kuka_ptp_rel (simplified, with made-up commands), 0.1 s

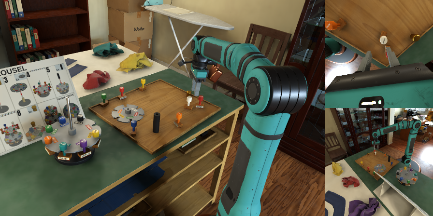R joints 30 -4 106 1 78 93, 539 -273 938, 0 1 -100, 84 -55 -1, 42. Camera -179 600 1523, 62 -58 -53, -65 -76 7

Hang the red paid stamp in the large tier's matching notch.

PTP_REL {A1 0.72, A2 0.44, A3 -0.37, A4 0.00, A5 -0.21, A6 -0.62}
